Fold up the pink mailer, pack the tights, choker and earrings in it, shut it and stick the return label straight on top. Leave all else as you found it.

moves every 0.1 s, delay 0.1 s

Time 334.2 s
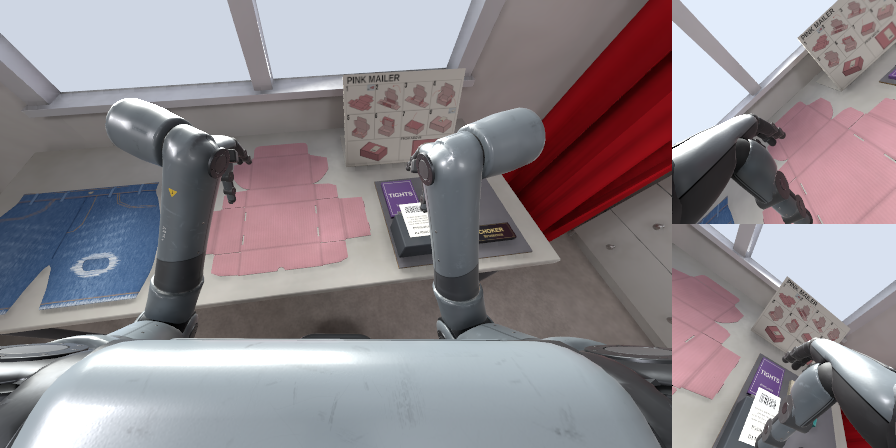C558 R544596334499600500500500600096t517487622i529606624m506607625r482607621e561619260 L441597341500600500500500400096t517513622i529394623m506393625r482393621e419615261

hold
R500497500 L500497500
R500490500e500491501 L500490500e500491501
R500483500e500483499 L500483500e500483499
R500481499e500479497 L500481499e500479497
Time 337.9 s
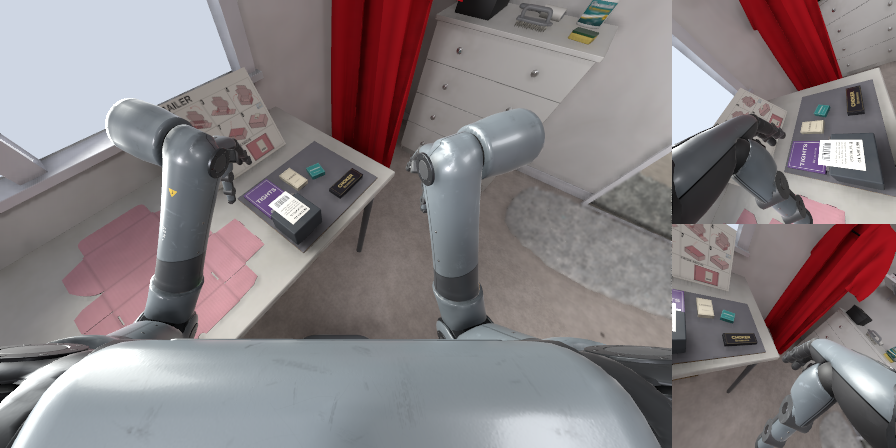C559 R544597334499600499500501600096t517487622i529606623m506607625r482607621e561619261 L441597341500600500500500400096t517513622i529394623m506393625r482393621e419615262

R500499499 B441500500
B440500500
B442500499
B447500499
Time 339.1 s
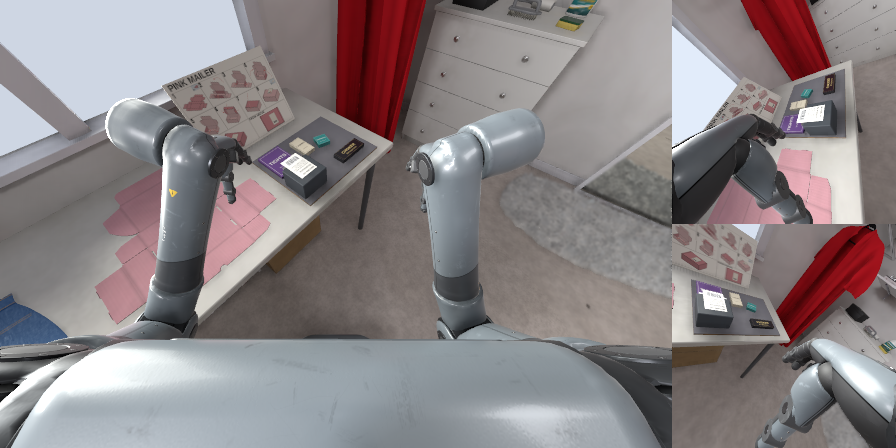C558 R544596334499600500500500600096t517487622i529606623m506607625r482607621e561619258 L441597341500600500500500400096t517513622i529394623m506393625r482393621e419615261

B511501549
B513501557
L499501501 B515501562
B516501568
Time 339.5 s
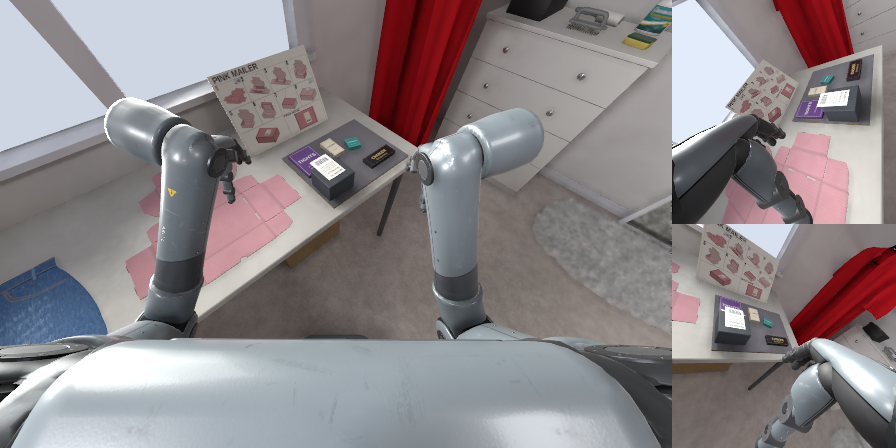C558 R544596334499600500500500600096t517487622i529606623m506607625r482607621e562619258 L441597341500600500500500400096t517513622i529394623m506393625r482393621e420615262

R499499500 B517501573
L499500499 B518501576
R499500500 B519501579
B519502580
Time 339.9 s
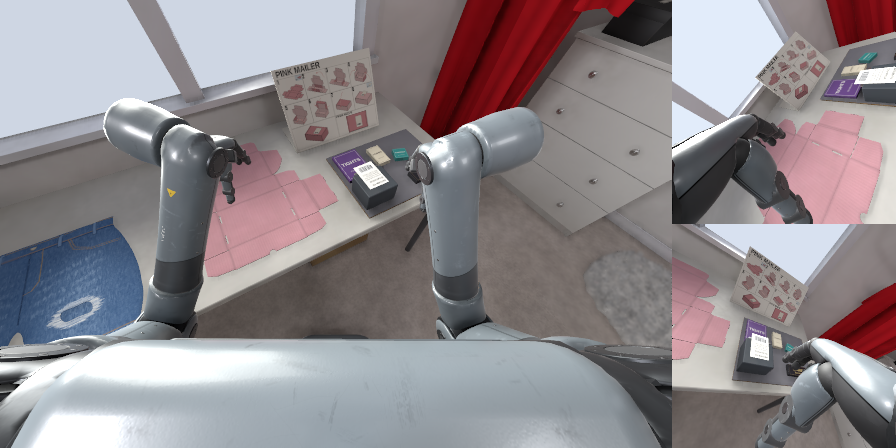C558 R544596335499600500500500600096t517487622i529606623m506607625r482607621e562619257 L441597341500600500500500400096t517513622i529394623m506393625r482393621e420615262

B518502578
B517502574
B516501569
B516501564
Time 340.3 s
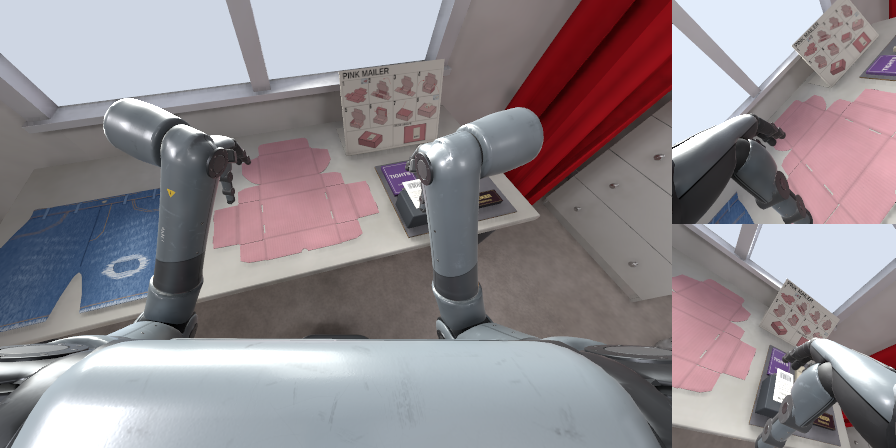C558 R544596334500600500500500600096t517487622i529606623m506607625r482607621e562619257 L441597341500600500500500400096t517513622i529394623m506393625r482393621e420615262

B514501558
B512501551
B510501542
L501499499 B508501532
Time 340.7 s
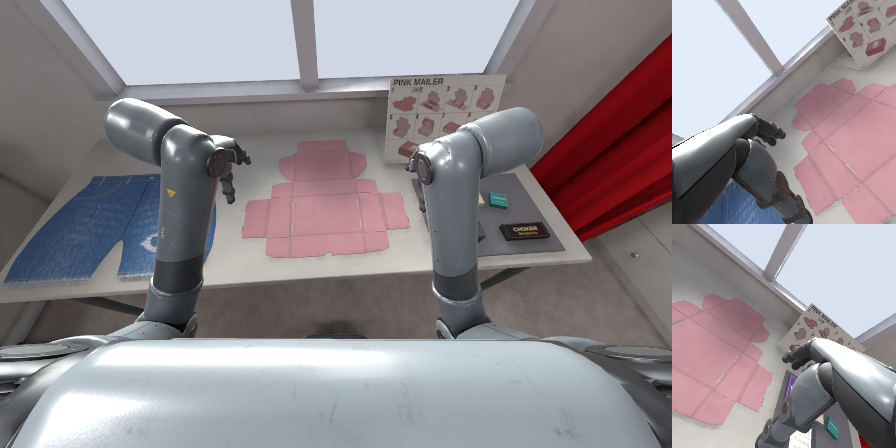C559 R544596334500600500500500600096t517487622i529606623m506607625r482607621e561619258 L441597341500600500500500400096t517513622i529394623m506393625r482393621e420615261

B505501522
R502500499 B502501511
L502500500
hold
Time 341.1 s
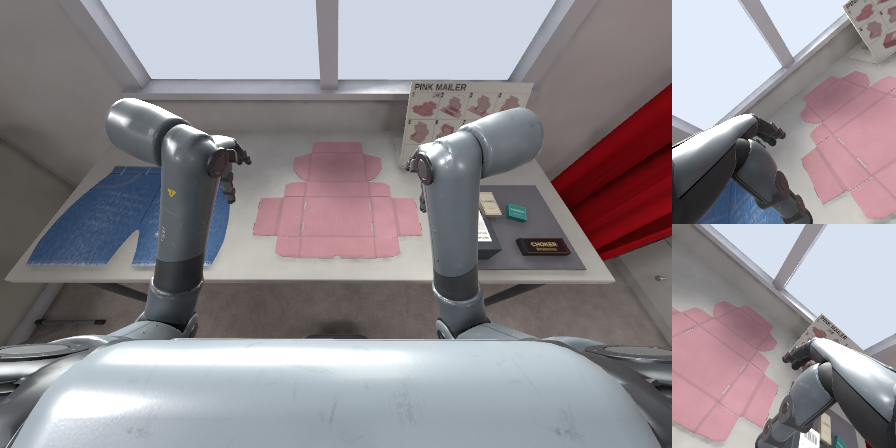C559 R544596334500600500500500600096t517487622i529606623m506607625r482607621e561619260 L441597341500600500500500400096t517513622i529394623m506393625r482393621e419615261

hold
R500500500
hold
hold
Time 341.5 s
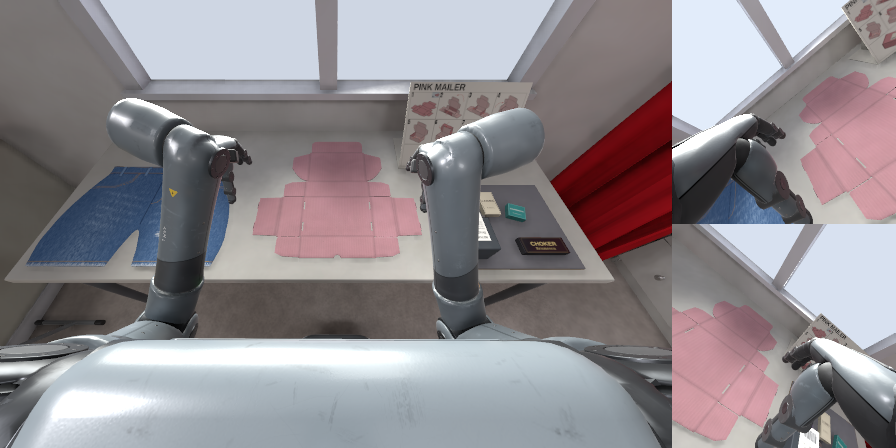C558 R544596334499600500500500600096t517487622i529606623m506607625r482607621e561619260 L442597341500600500500500400096t517513622i529394623m506393625r482393621e419615261

hold
R502509501502492501500t500503501i500499501m500499500r500499500e516501487 L502509499501508499500t500497501i500501501m500501500r500501500 B500500500
R503520502503483501500t500508502i500496501m500498500r500497500e524503474 L504520498503517498500t500492502i500504501m500503500r500503500
R505528502504476502500t500503501i500499501e518504467 L506527496504524498500t500496501i500502501m500502500
R505531503505473503500t500511502i499493502m500493500r500497500 L506529496505527498500t500488502i499508502m500507500r500503500
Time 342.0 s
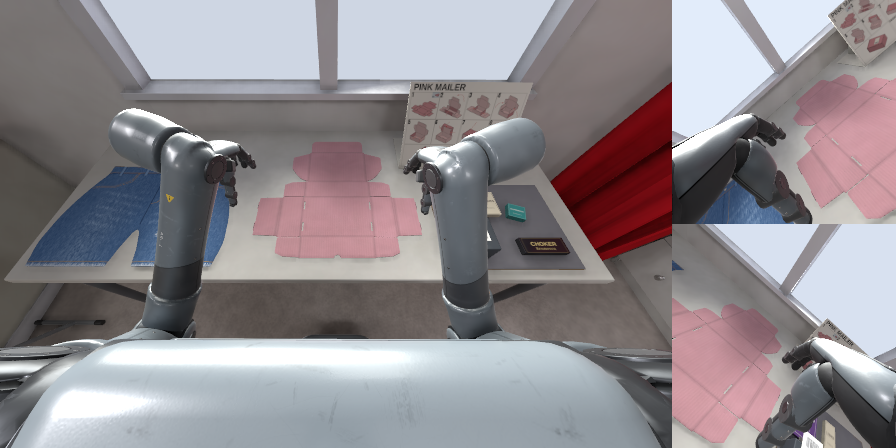C558 R545601335499600502487498599096t517490623i529604624m506606625r482605621e566620254 L443601341501600502487502401096t517510623i529396624m506394625r482394621e419617255

R505533504505471503500t500499500i500498501m500497500 L506532496505528497500t500502500i500501501m500503500r500502500
R505533504505471502500t500499500r500498500 L506533497505528497500t500502500i500502500r500502500
R506534504505472502500m500499500r500498500 L506533498505528497500m500501500r500502500
R506533504505473503500t500501500i500500499m500497500r500498500 L506532497505528497500t500499500i500501500m500502500r500503500
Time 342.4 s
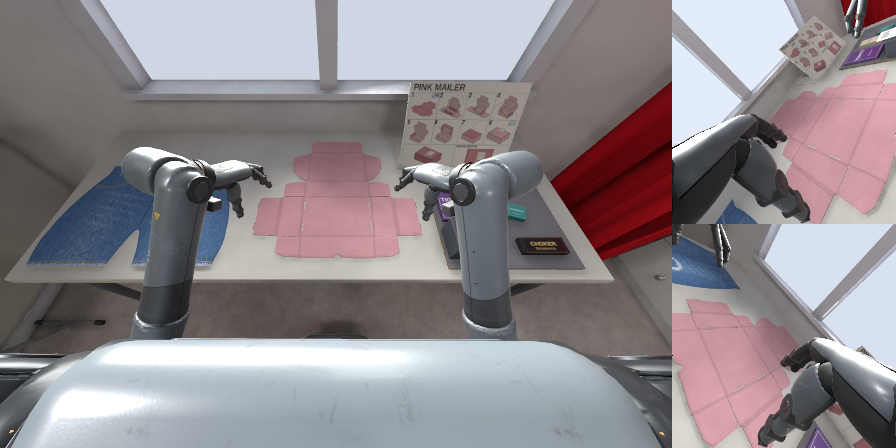C558 R546615337493600507447490584091t517493624i528599626m506602625r482602621e572621243 L446615340507599508447510416091t517507624i528400625m506399625r482398621e416618243

R506528504504476503500t500503501i501500500m500499500r500498500 L505527497504524497500t500495501i500502500
R504522503503481502500t500513502i500495501m500497500r500498500e507498503 L504522498503519498500t500499500i500501500
R502513502502489501500t499500500i500501499m500499500 L503513499502511499500
Rt500506501i501500500m500497500
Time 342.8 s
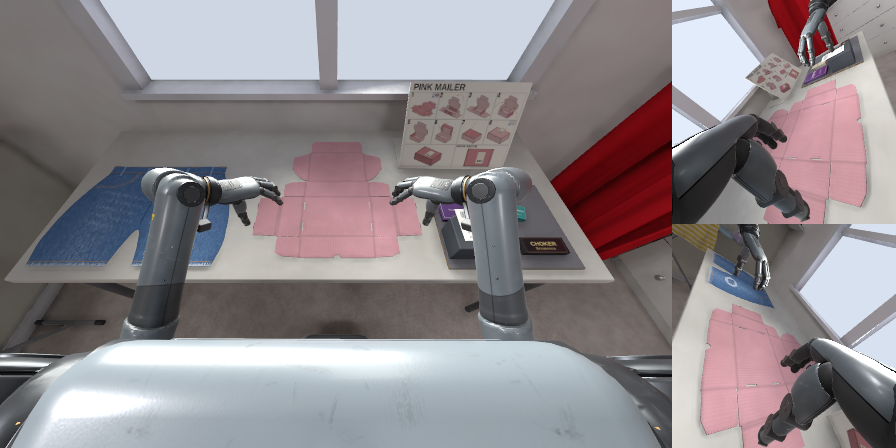C558 R548627339486599510421483559085t517497625i528597626m506600625r483600621e576619241 L448627339514599510421517441086t517504624i528402625m506400625r483400621e413617240

Rt500494498i501506498m500501500
Rt500499500m500499500 L499499500500500500500
R500500500500500500500t500506501i500501500m500498500
Rt500497499i501506498m500501500
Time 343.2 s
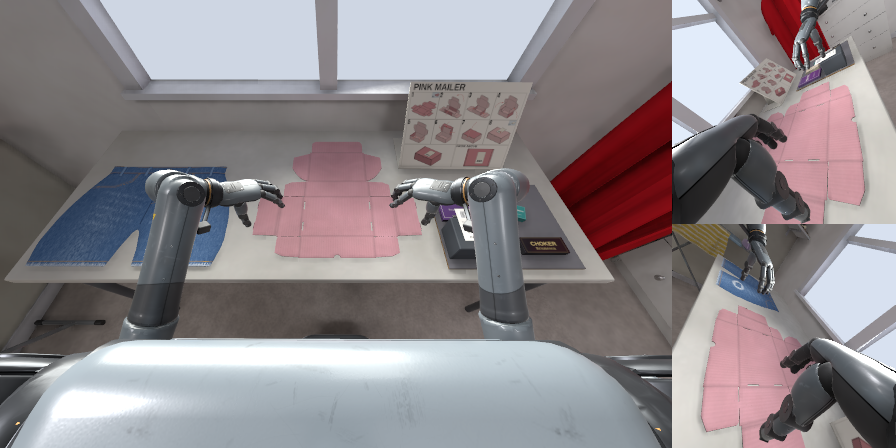C558 R548628339485598510420482557084t517497624i528596627m506599625r483599621e577619242 L448628339514598510419518444088t517506624i528402625m506400625r483400621e413616240

R500501503t500497499i500504498m500501500r500499500 L500501500t500498500i500501500m500502500r500502500
R500505514501504500500i501505499m500501500 L502508502501497500500t500495501i500502500
R500510529501508501500t500505501i500501500m500496500r500498500 L503517504501493499500t500499500i500501500m500502500r500502500e513505491
R500514541501511501500t500501500i500501499m500498500r500498500 L504524506501491498500t500497500i500501500r500503500
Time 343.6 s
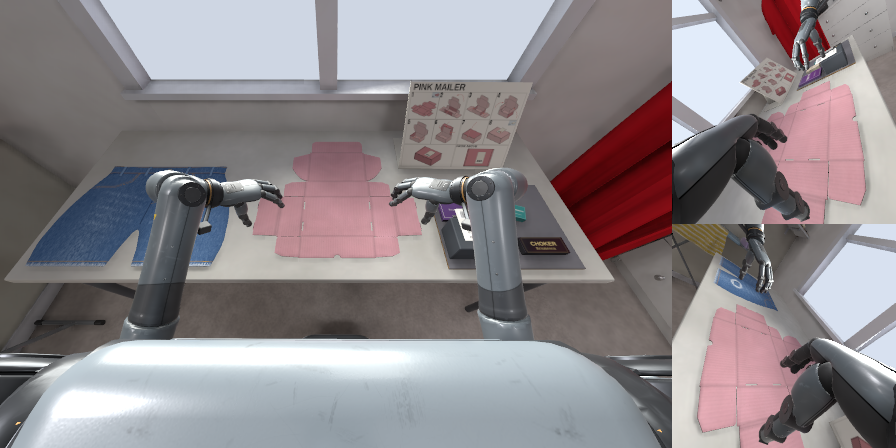C558 R548629342486598511421482558085t516496624i528597626m506598625r483599621e576619243 L449630340514598511420518442085t517504624i528403625m506402625r483402621e413617239

R500517548502513501500t500501499i500500499m500497500r500497500 L505528508502490497500t500487501i500507501m500504500r500505500
R500518551503514501500i500501499m500499500 L505530508503489497500t500498500i500504500m500505500
R500518552503515501500t500502499i500503498m500497500r500497500e483498529 L505531507503489498500t500499499m500505500r500504500
R500517551503515501500i500504498m500498500e490495529 L503532505502491498500t500505499i500497499m500501500
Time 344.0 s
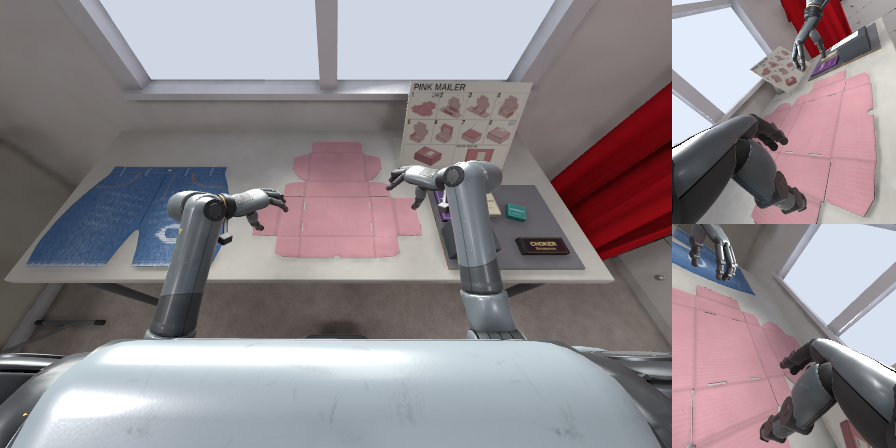C558 R548636362486598515433480572080t517499624i528594627m506595625r483596621e572619254 L451642343516597516431523431072t517495625i528408626m506406625r483406621e421619234

R499518552503514501500t500503500i500501498m500497500r500497500e496491530 L502533503501494499500t500492500i500503500m500503500
R501519551503514501500t500509501i500503499e492490531 L501528502t500500499i500501500m500501500
R500519547503513501500t500501500i501506498r500498500e491489529 L501520500t500494500i500504500m500503500
R500523534502510501500i500500499e493491521 L500511499501500500500t500504500i500500499m500499500
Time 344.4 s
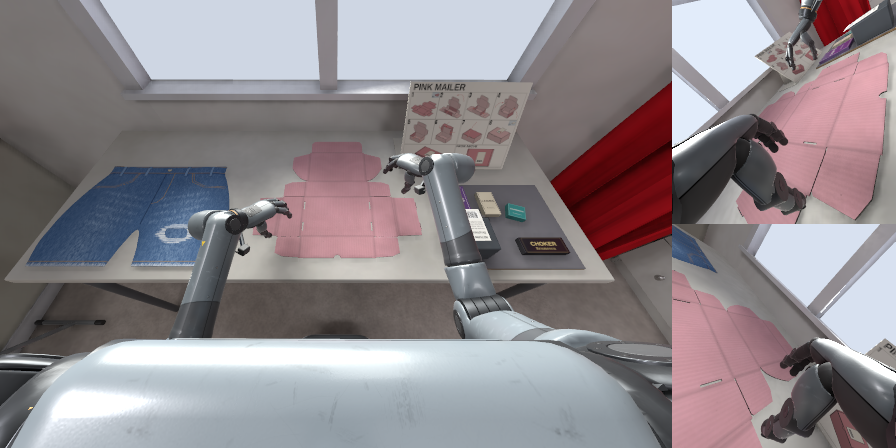C558 R548644384488597520450476583074t517503624i528595626m506592625r483593621e568615268 L452655345516597519438525426069t517494624i528409625m506409625r483408621e426621231

R500526519502506500500i500499499e498494512 Lt500503500m500499500
R500524508i500497499e500498504 L500499500i500499500m500499500
R501519502501501500500i500497500e500500501
R501511500t500501500i500499500
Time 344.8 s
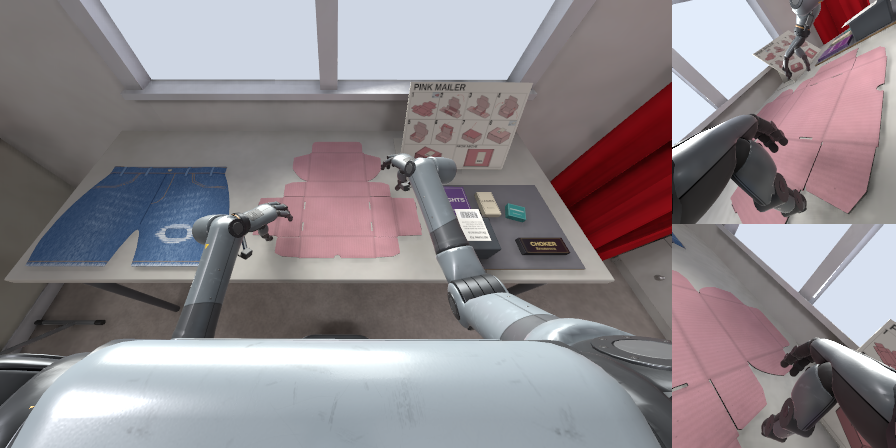C558 R548655395489597523459474587075t517502623i528595625m506592625r483592621e567612275 L452658345516597520438526426072t517498624i528409624m506408625r483409621e427621230

Rt501500500i500497500
hold
R500500499i500498500
hold
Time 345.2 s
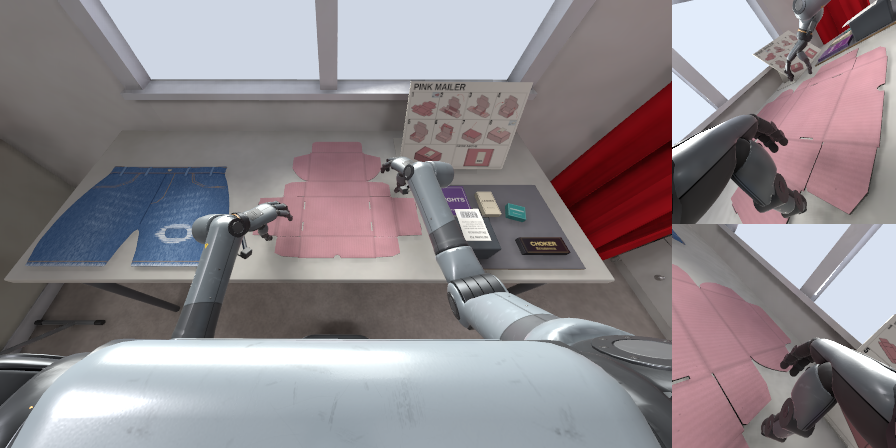C558 R548657395489597524459474587073t517502623i528592625m506592625r483592621e567612275 L452658345516597520438526426073t517498624i528409625m506408625r483409621e427621230

Rt499500500
R500501500 L500501500
R500503500 L500503500
R500505500 L500505500
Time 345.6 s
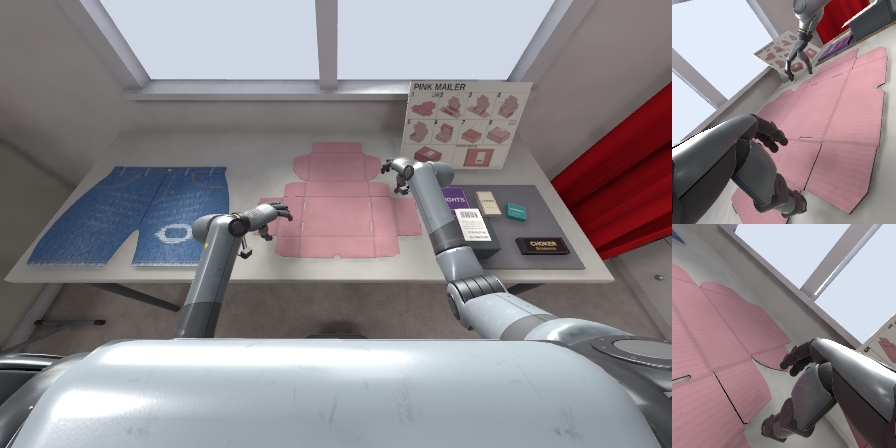C558 R548658395489597523459474587073t517502623i528592625m506592625r483592621e567612275 L452658345516597520438526426073t517498624i528409625m506408625r483409621e427621230

R500505500 L500505500
R500504500 L500505499
R500503500 L500504499
hold
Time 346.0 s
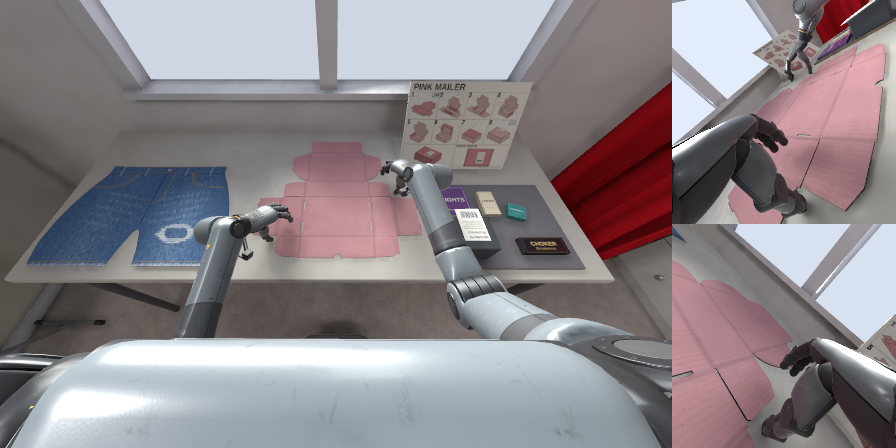C558 R548660395489597523459474587073t516502623i528592625m506592625r483592621e566612275 L452660345516597520438526426073t517498624i528409625m506408625r483409621e427621230

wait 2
R500501500
R500503500
R500505500
R500507500 L500502500
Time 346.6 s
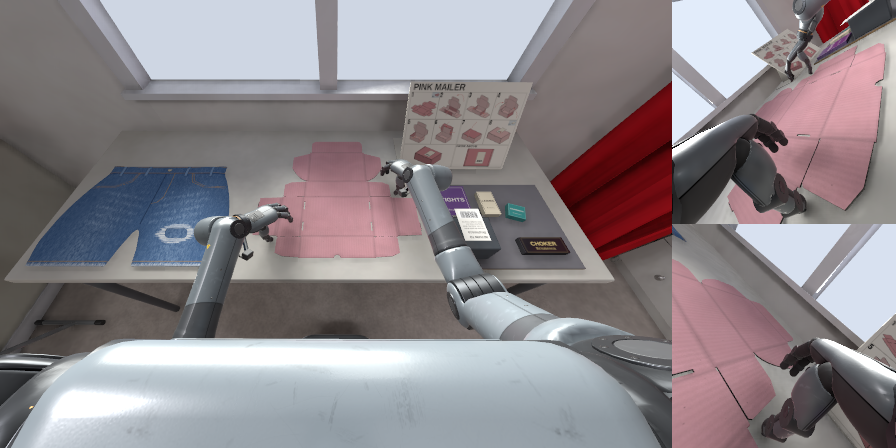C558 R548660395489597524459474587073t517502623i528591625m506592625r483592621e566612275 L452660345516597520438526426072t517498624i528409625m506408625r483409621e427621230

R500506500
R500505500t501500500
Lt501502500
R500504500
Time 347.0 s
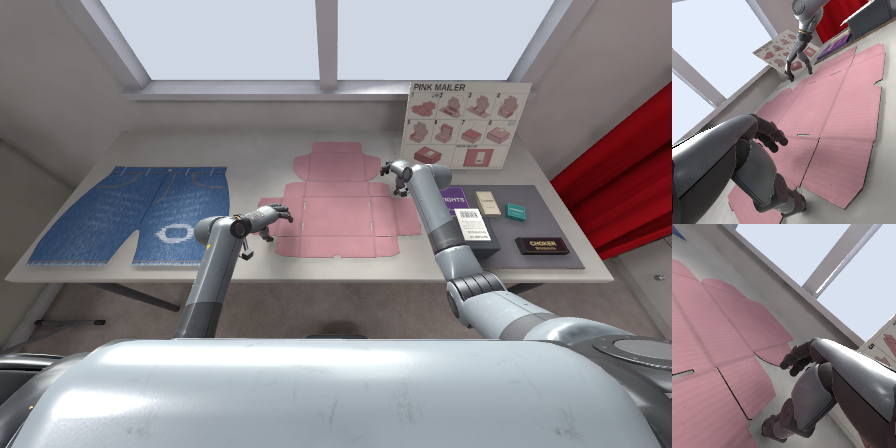C558 R548661395489597523459475588073t516502623i528591625m506592625r483592621e566612276 L452660345516597520438526426072t516497624i528409625m506408625r483409621e427621231

hold
Rt501500501
hold
R499504498 L501502502
R496504495 L504502504
R493503493 L506502506500500499500
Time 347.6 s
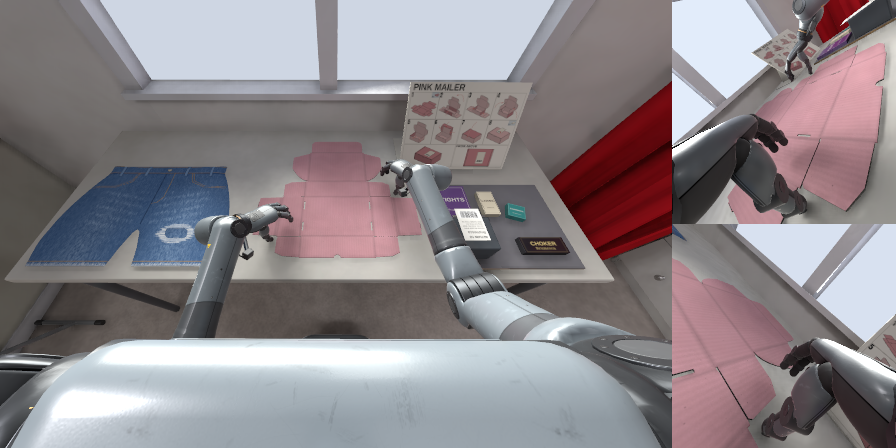C558 R548660395490597523459475587072t516503624i528591625m506592625r483592621e566612276 L452660346516597520438525426074t517499624i528409625m506408625r483409621e427621231

R493503492 L507502507t501499500
R493503491501501501500 L505502503t501497500
R494503488t502498499 L501502495
R495503486 L498501489t501496500
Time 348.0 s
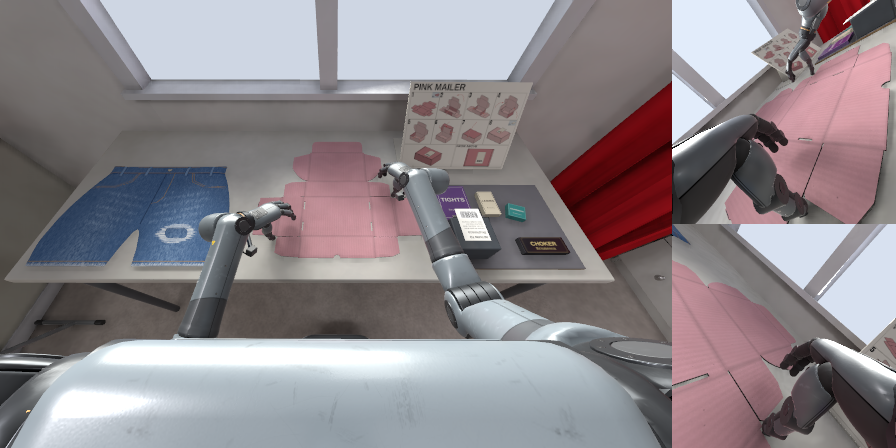C558 R545660391489596524459474588071t516504624i528591625m506592625r483592621e565614272 L454660347516597519438525426075t517500623i528409625m506408625r483409621e427621233

R495503486t502496499 L496501486t501498500
R495502486 L496501486
R495502486t502495500 L496501487
R495502486 L496501488
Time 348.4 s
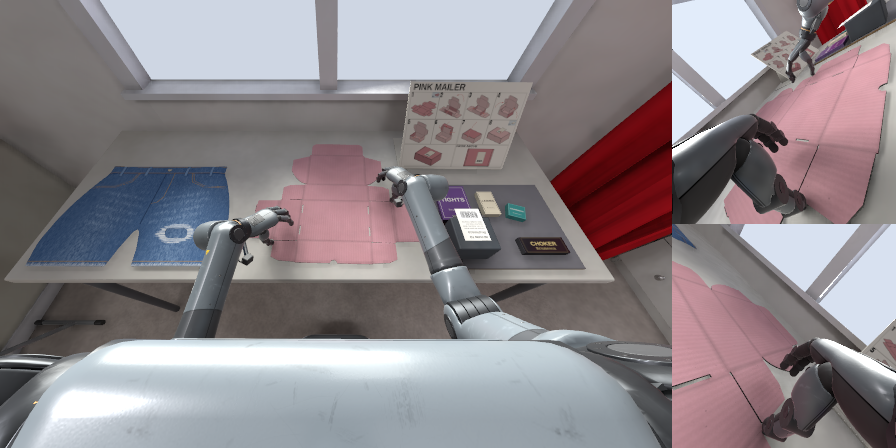C558 R543660385489596524460473588072t517503623i528591625m506592625r483592621e565617266 L452660341517597520438526426071t517496623i528409625m506408625r483409621e427620227

R495503485 L495501487t500501500
R495503485 L495501487
R495503485 L496501487t500502500
R495503486 L496502487
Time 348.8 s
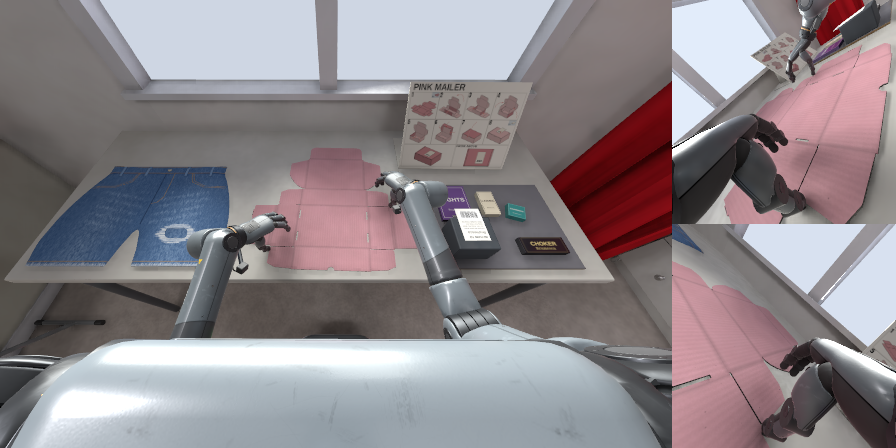C558 R541660380489596524460473588073t517502624i528591625m506592625r483592621e564619260 L450660335517597520438526426071t517496623i528409625m506408625r483409621e426619222

R495503486 L496502487t501503501
R494503485 L495501487
R494502485 L495502487t501504500
R495502485 L495502487
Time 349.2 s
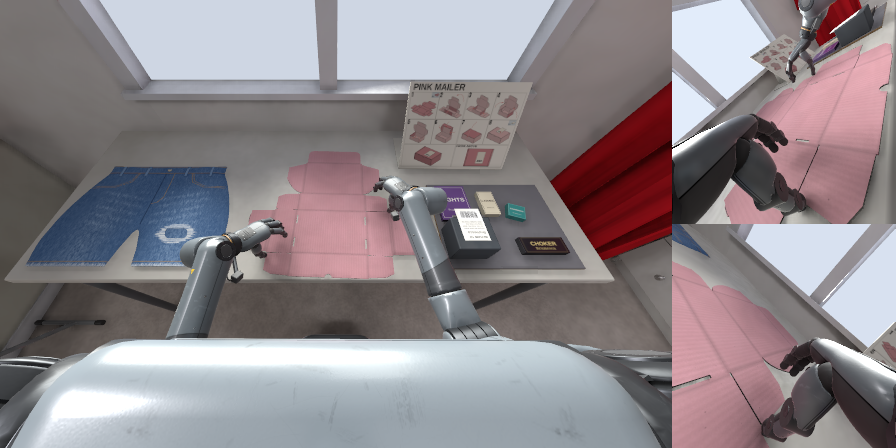C558 R539660374489596524460473587073t517502624i528591625m506592625r483592621e563621254 L448660330517597520438526426071t517496624i528409625m506408625r483409621e425617216

R495503486t502497500 L496502487t501504499
R496503489 L497502490
L498502495
R499503498
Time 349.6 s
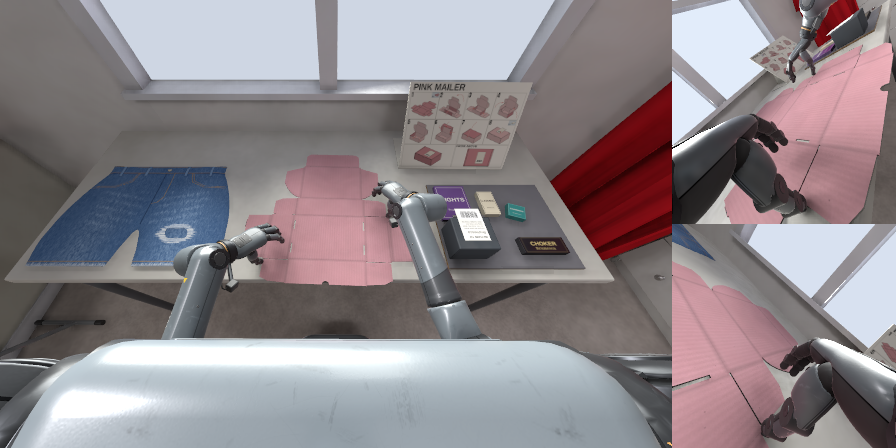C558 R538660369489596525460473588073t517502624i528591625m506592625r483592621e562622249 L447660325517597520438526426072t517498624i528409625m506408625r483409621e424616211

L500502500
Lt501504500
R500499499 L499498500
R501492499e513498500 L498490500
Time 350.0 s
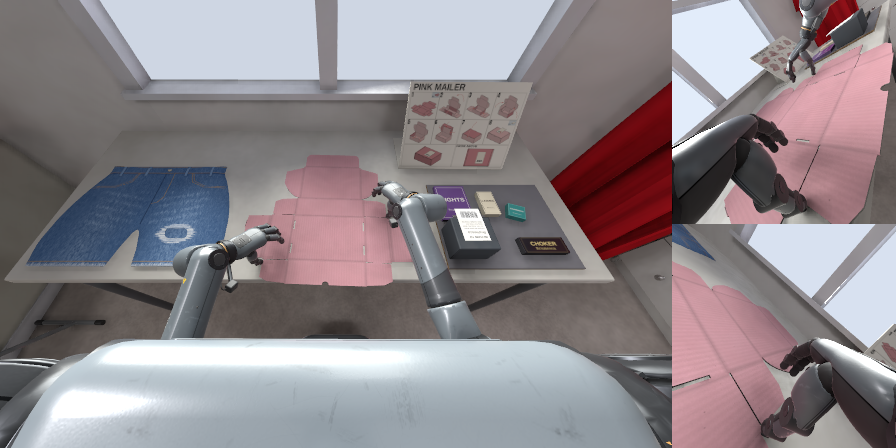C558 R538660369489596524460473588074t517502624i528591625m506592625r483592621e562622248 L447660325517597520438526426073t517498624i528409625m506408625r483409621e424615211

R501484496499495500500e525496501 L506484506499505501500t500503500i500498500m500498500r500498500
R500478489499487499500t499501500e530493502 L523482515498515504500t499500500
R496479482498481498500t499502500 L538485522496522507500t499501500i500496500m500496500r500496500
R493482478497477497500t499502500 L545490526495526508500t499500500
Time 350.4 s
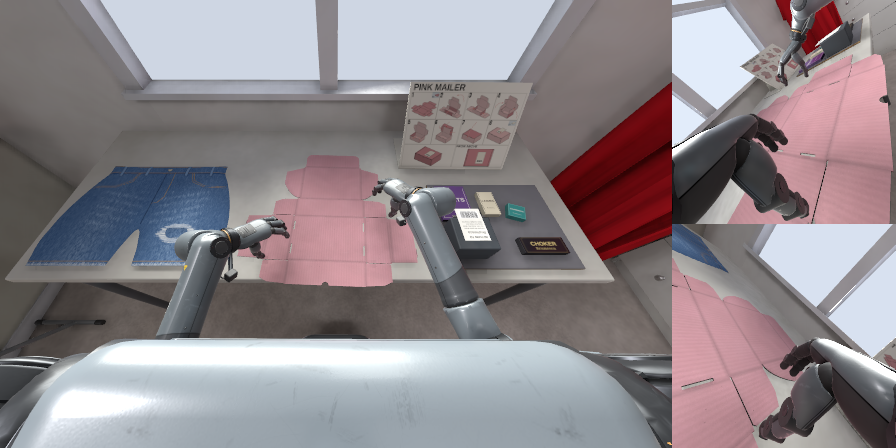C558 R538653365488597522449475582075t518500624i528591625m506592625r483592621e570620249 L453654329515598515426521436078t517502624i528407625m506407625r483407621e421617217

R491484477496475498500t499502500 L547493526495527508500t500502500i500496500m500496500r500496500e495504569
R491485476496474498500 L547492525496527508500t500502500e504500571
R492486477496476498500 L544492523496524508500t500503500i500497500m500497500r500497500
R493488480497479498500 L538493521497521507500
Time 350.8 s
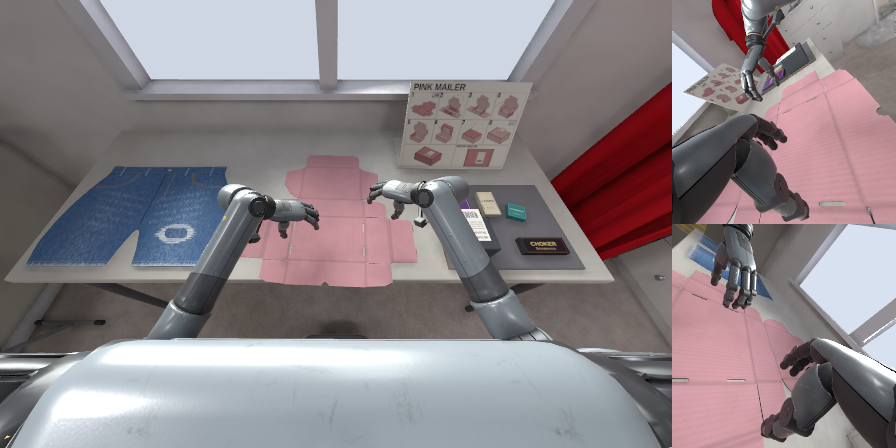C558 R534646354486598512421482559073t517502624i528591625m506592625r483592621e583615251 L473650339505600503405506469085t517504623i528403625m506403625r483403621e418618246

R495492487498486499500 L526496514498515504500
R498496495498493500500 L511498506
R499498499499498500500 L502499500
hold
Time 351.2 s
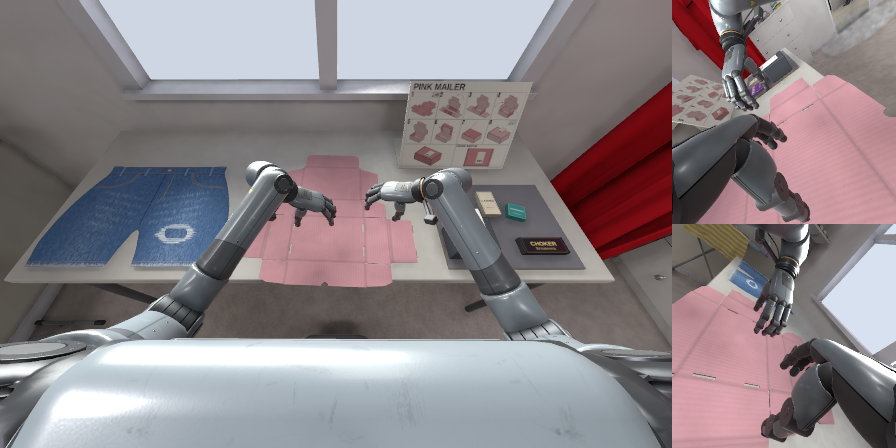C558 R533643349486599507412484544073t517502624i528591625m506592625r483592621e588613254 L482649344500600500401500487088t517506623i528401625m506401625r483401621e421615264

hold
Rm500499500
Rt500497500i500504500m500486497r501493499
Rt500491500i501509500m500468484r503469490
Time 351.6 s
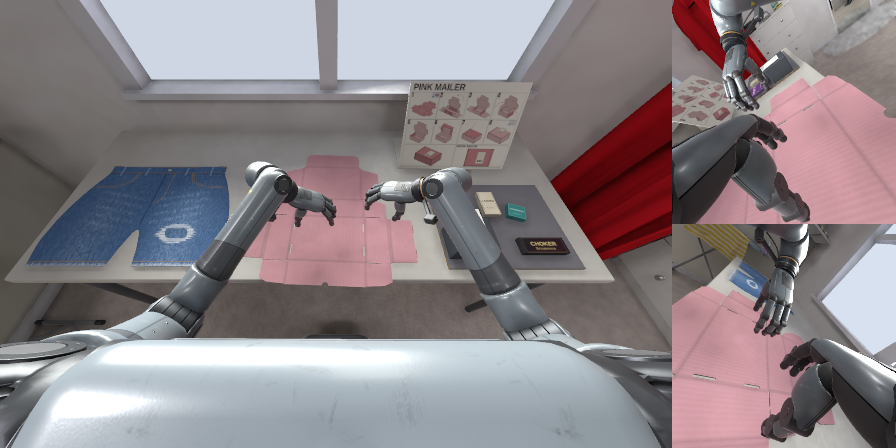C558 R533643349486599506412484545073t517502624i528592625m506591624r483591621e588612254 L482649344500600500401500486088t517506623i528401625m506401625r483401621e421615264

Rt500487499i501512499m500457462r504452468
Rt500489498i501509499m500469457r503460452
Rm500486470
Rr500496481
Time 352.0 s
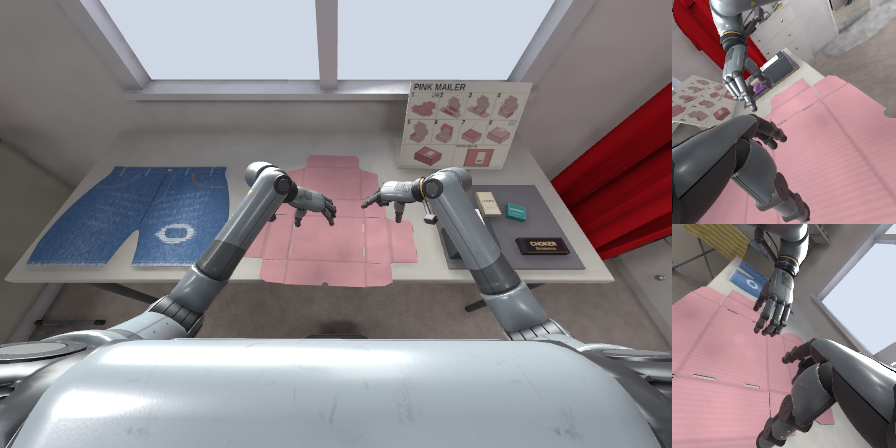C558 R533643349486599506412484545070t517489622i529605624m506545583r487541580e588613254 L482649344500600500401500486088t517506623i528401625m506401625r483401621e421615264

Rm500499496r500499493
Rm500500498r500501495
Rt501501501i500498501
R501501502500499500500 L500506500
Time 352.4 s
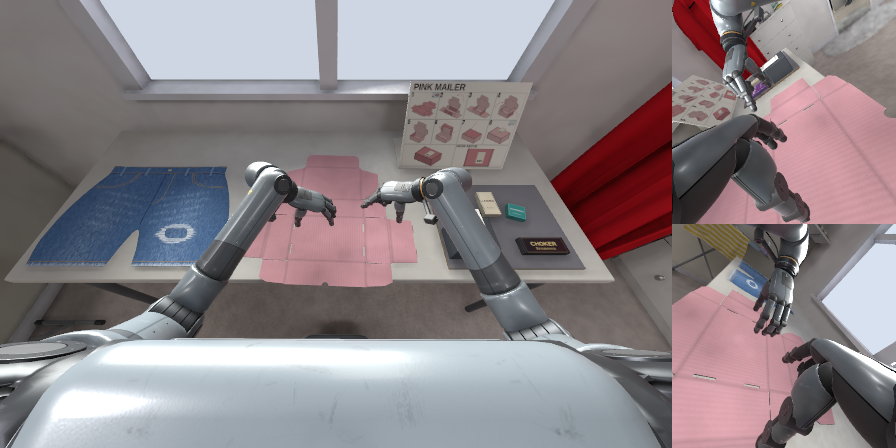C558 R533643349486599506412484545071t517487622i529605624m506544575r487540568e588613254 L482649344500600500401500486088t517506623i528401625m506401625r483401621e421615264

R502502504t500501500i500499500 L500513500
R502504506500498500500t500504501i500497501 L500518500
R502504508500497499500i500496501 L500520500
R502504508500497499500t500505502i500495502 L500519500
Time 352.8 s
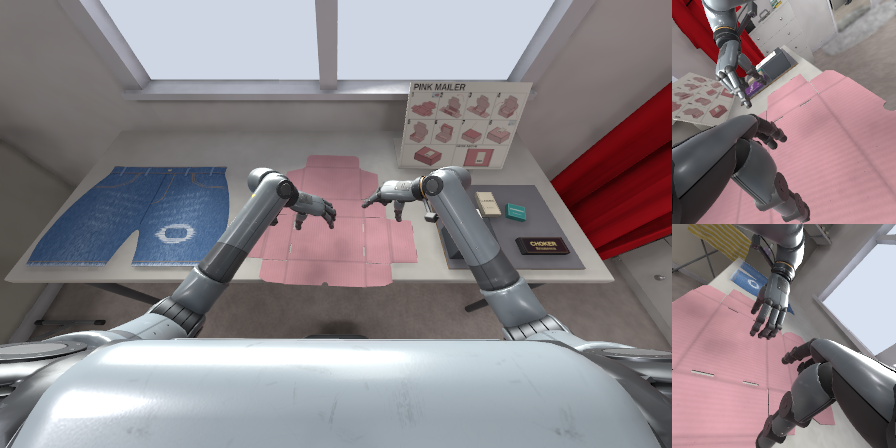C558 R533645351486599506411485542067t517490622i529602625m506544575r487541567e588612256 L482655344500600500401500486088t517506623i528401625m506401625r483401621e421615263

R502504508500497500500t500512503i499488502m500500498r500500498 L500515500
R503505508500497500500t500503500i500498499m500499500r500499500 L500509500
R503505508500497500500t500501500i500500499
R502504508500497499500i500501499m500500501r500500501
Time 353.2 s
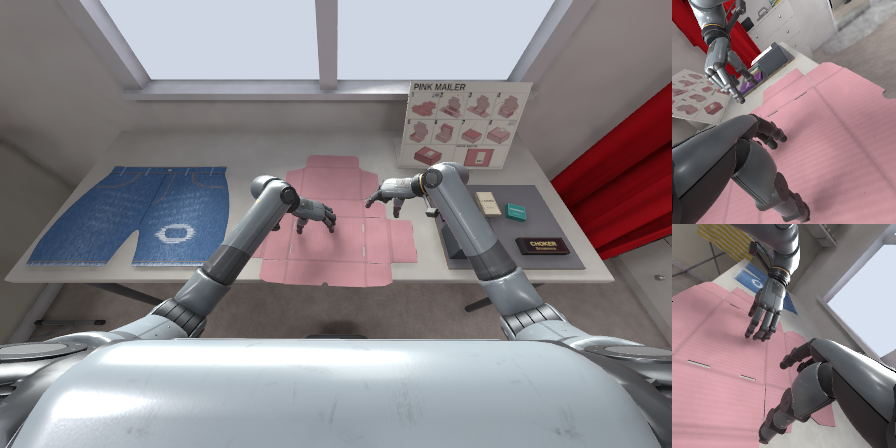C558 R534647355486599505409485538056t517497624i528594626m506544575r487540566e588611260 L482660344500600500401500486088t517506623i528401625m506401625r483401621e422616263

R502504507500497499500t500501500i500497500
R502504507500497500500t500506499i500496500
R503505508500497500500t500502499i500497500
R502505508500497499500t500502499i500497499
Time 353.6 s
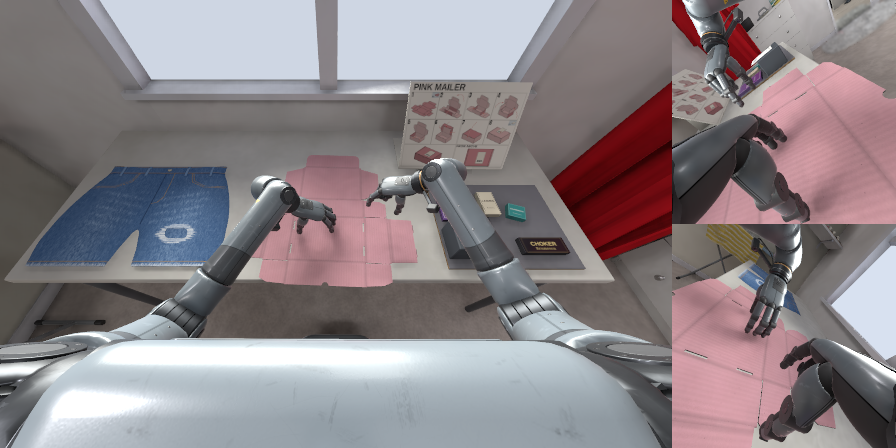C558 R535649358487599504407486534051t517500624i528592625m506544575r487540567e587609265 L482660344500600500401500486088t517506623i528401625m506401625r483401621e422616263

R502504508500496499500t500504497i500496497
R503504507500497500500i500496495
R503505507500497500500t500506493i500495493
R503505508500497499500t500505493i500496493
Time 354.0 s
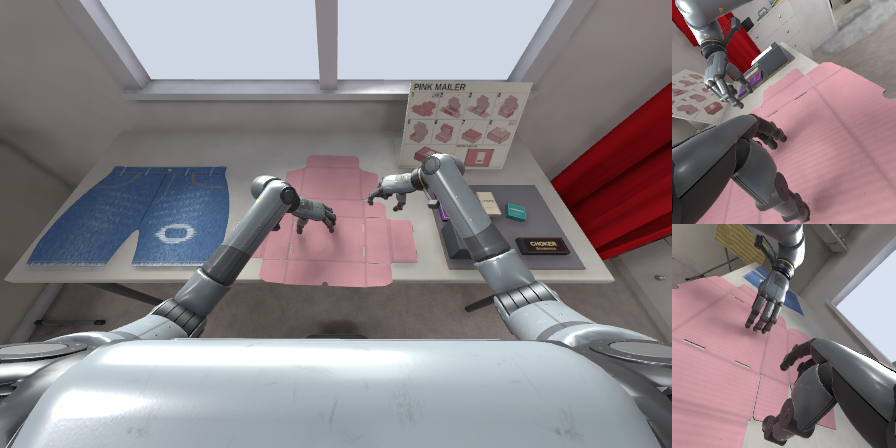C558 R537651362487599503405487529044t517505621i527586621m506544575r487540567e586608269 L482660344500600500401500486088t517506623i528401625m506401625r483401621e422616263

R502505508500497499500t500504493i500496493
R502506508500497500500t500504493i500496494
R502508508500497500500t500504500i500496500m500500499
R502512507500497499500t500501499i500499499
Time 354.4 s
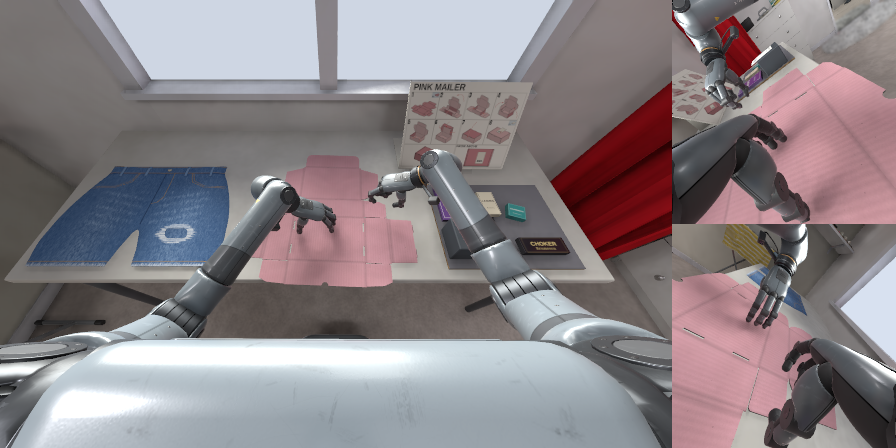C558 R538654365488599503404487524034t518511612i527580612m506544575r487540567e585606274 L482660344500600500401500486088t517506623i528401625m506401625r483401621e422616263

R502517506t500503498i500499499
R501518504501499500500t500510497i499491497m500500498r500500498
R501517501t499499499i500500499m500500501r500499500
R501511500t499500500i500500499m500500501r500500501
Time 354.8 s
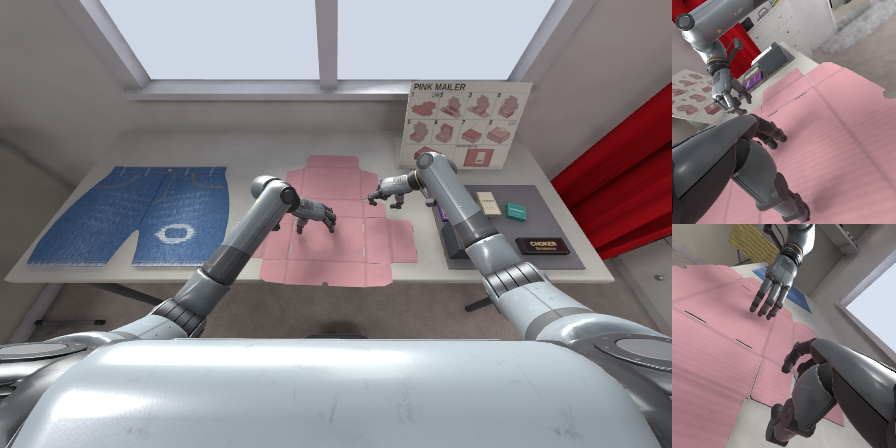C558 R538661367488599503403488521025t518517611i526575611m506544573r487540566e582605277 L482660344500600500401500486088t517506623i528401625m506401625r483401621e422616263

Rt500507499i499494498m500500499r500500499
Rt500500497i500501498m500500501r500501500
Rt501504499i500497499m500500499r500500499
R500500500t500495498i500505499m500500501r500500501 L500501500
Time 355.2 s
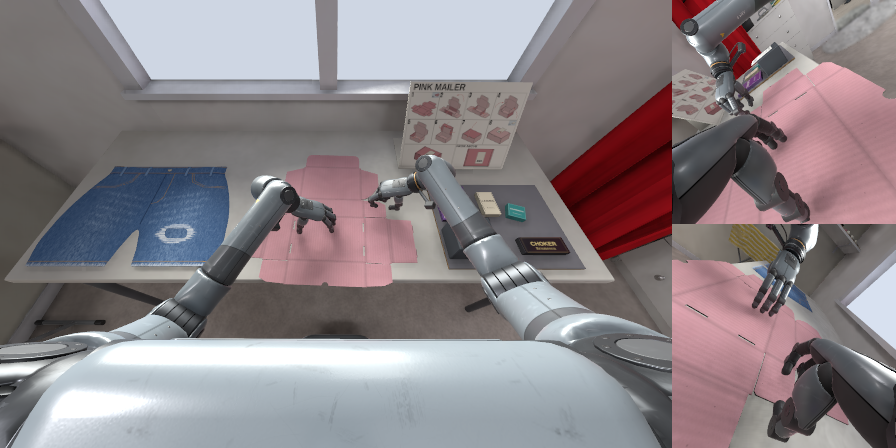C558 R538663367488599503403488521024t517519609i526574610m506544574r487540566e582605278 L482660344500600500401500486088t517506623i528401625m506401625r483401621e422616263

Rt500497499 L500505500
L500510500
L500512499
L500513499
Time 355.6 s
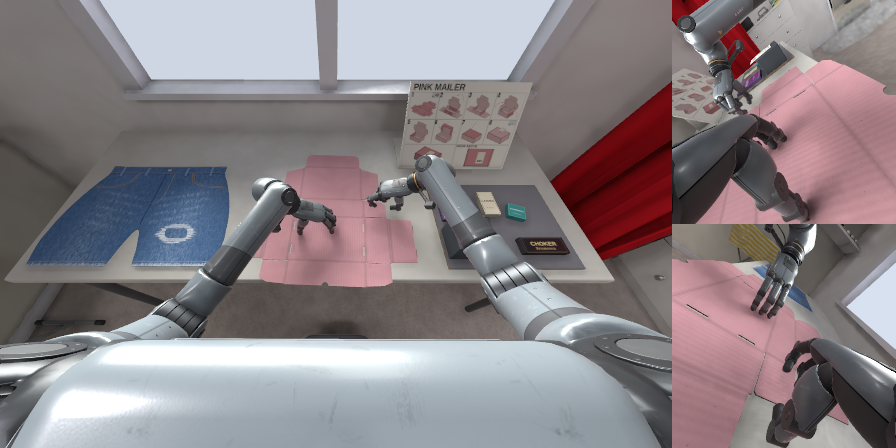C558 R538663368488599503403488522029t517516608i527577609m506544575r487540567e582605278 L482662345501600501401501486088t517506623i528401625m506402624r483401621e422616263

L499514499m500498501
hold
hold
R499502502 Lt500498501m500496502
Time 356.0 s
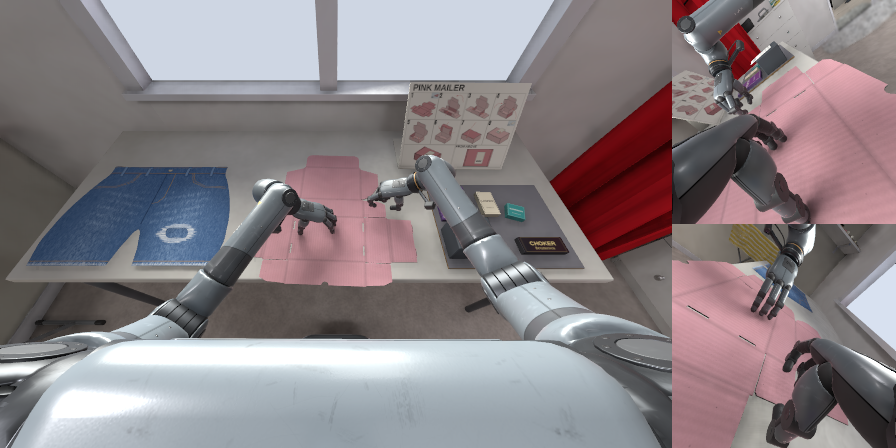C558 R538663368488599503403488521029t517515608i527578609m506544575r487540567e581605279 L482663345501600502401501486089t517507623i528401625m506403624r483401621e422616263

R500504502 L497515499t500497501m500495502
R500506502
R500507502 Lt501497501m500494502
R500507502 Lm500494502
